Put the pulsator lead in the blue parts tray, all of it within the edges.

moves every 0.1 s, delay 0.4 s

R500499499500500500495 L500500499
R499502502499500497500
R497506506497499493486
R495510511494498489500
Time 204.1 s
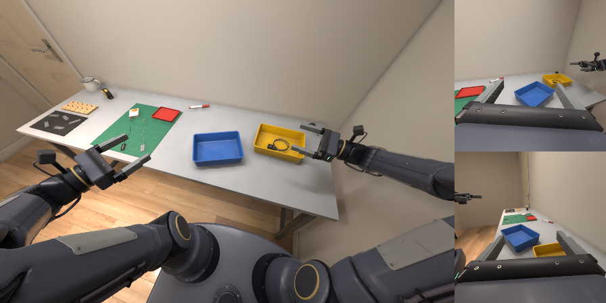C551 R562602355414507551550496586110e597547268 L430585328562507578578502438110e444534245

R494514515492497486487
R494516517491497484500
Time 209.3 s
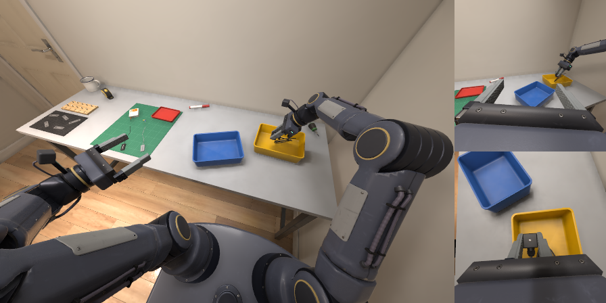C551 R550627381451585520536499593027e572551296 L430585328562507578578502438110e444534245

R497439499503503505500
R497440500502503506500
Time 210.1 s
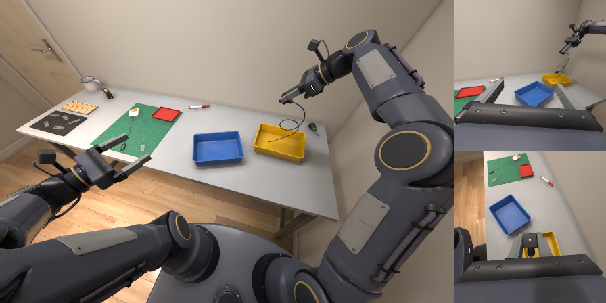C551 R548577382441575530545500590027e571545288 L430585328562507578578502438110e444534245

R456480498501504501500
R456489497500504500500
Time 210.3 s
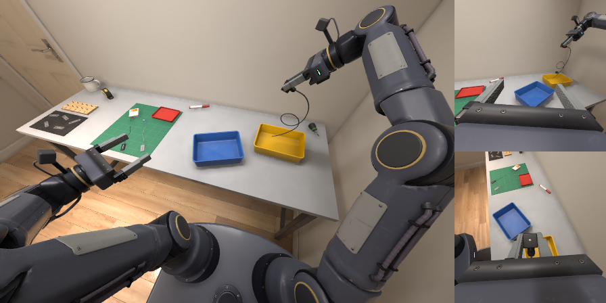C551 R546563382439572533547499588027e570546289 L430585328562507578578502438110e444534245

R465493498500503500500
R479496498
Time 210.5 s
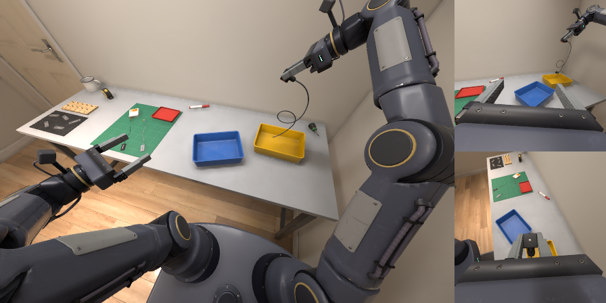C551 R542557382438570534548500588027e569546290 L430585328562507578578502438110e444534245

hold
hold
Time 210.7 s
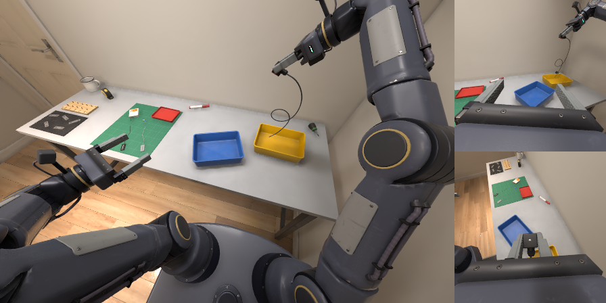C551 R533553382438570536551500586027e565545289 L430585328562507578578502438110e444534245

hold
hold
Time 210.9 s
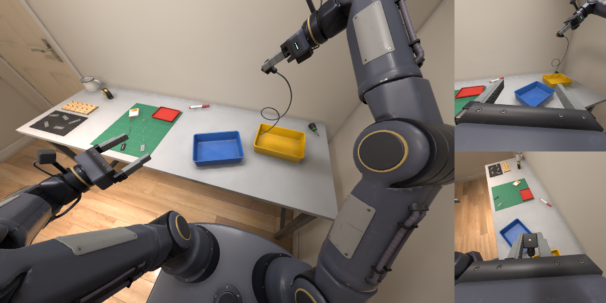C551 R524551381439570538553500585027e560543288 L430585328562507578578502438110e444534245

hold
hold
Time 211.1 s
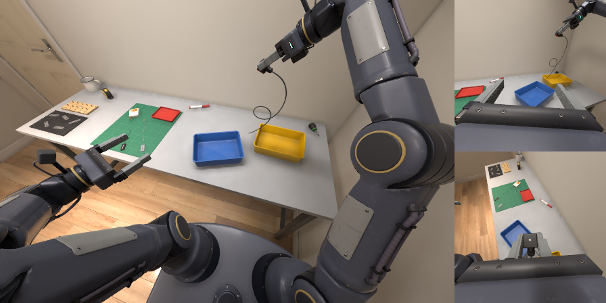C551 R524552381439570538553500585027e560543288 L430585328562507578578502438110e444534245

R486499499501501500500
R471499500501502500500
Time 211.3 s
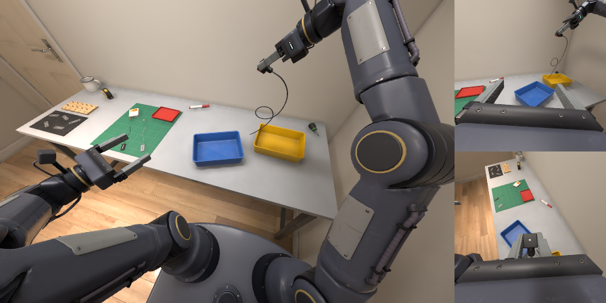C551 R524551381439570538553500585027e560543288 L430585328562507578578502438110e444534245

R455499501500503500500
R448500502500504500500
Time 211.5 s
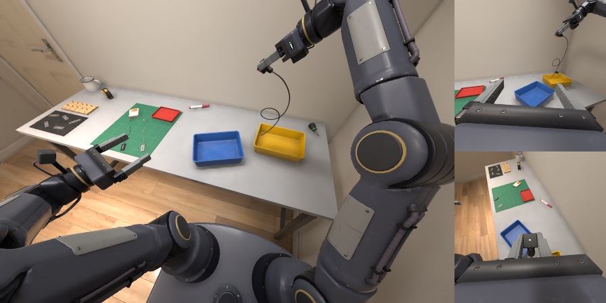C551 R524551381439570538553500585027e560543288 L430585328562507578578502438110e444534245

R444501502500504500500
R443500501500504500500
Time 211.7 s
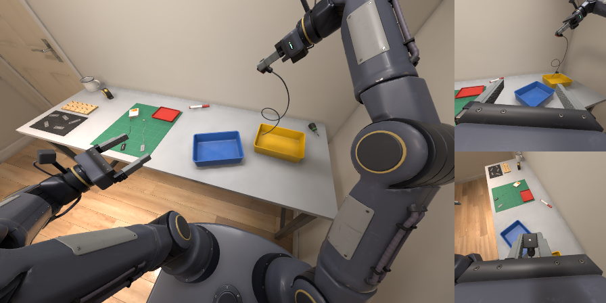C551 R520551382439570539554500584027e558542287 L430585328562507578578502438110e444534245

R443500502500504500500
R445500502501503501500
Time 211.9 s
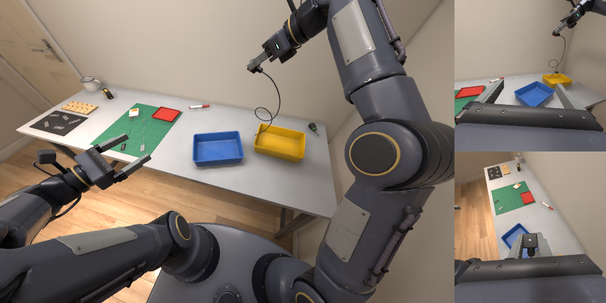C551 R511551382440570540556500583027e553542288 L430585328562507578578502438110e444534245

R446503502501503501500
R452508501501504500500
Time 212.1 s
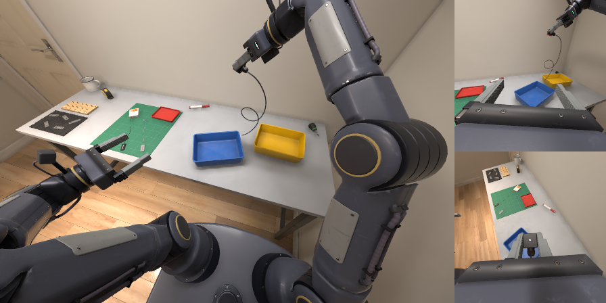C551 R502552383441570541558500582027e550543288 L430585328562507578578502438110e444534245

R463518500499503499500
R475528499499502498500
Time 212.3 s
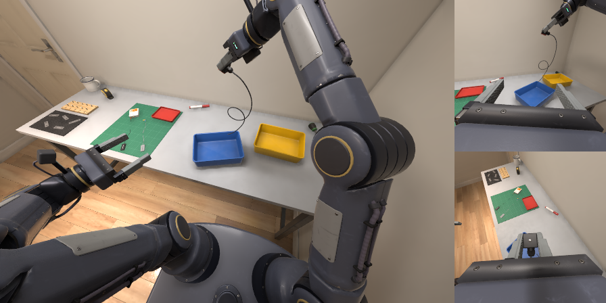C551 R487552383443570543560500580027e540546291 L430585328562507578578502438110e445534245

R488539498498501498500
R497546496498501497500
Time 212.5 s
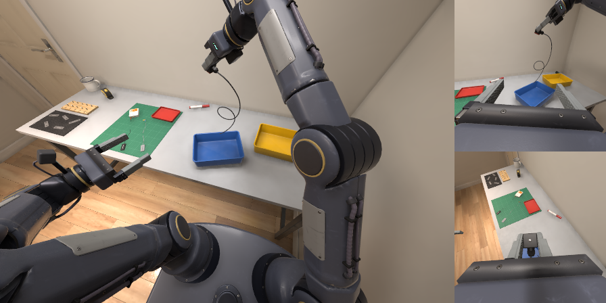C551 R476553384444570545562500578027e533549293 L430585328562507578578502438110e445534245

R502553496497501497500
R504555496497501497500e499495492
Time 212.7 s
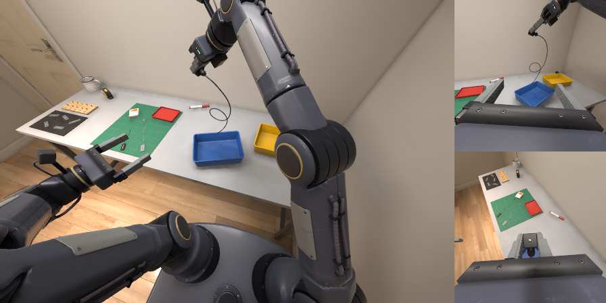C551 R469558384446571545564500577027e530549292 L430585328562507578578502438110e445534245

R504555497497501497500e497498496
R504554496497501496500
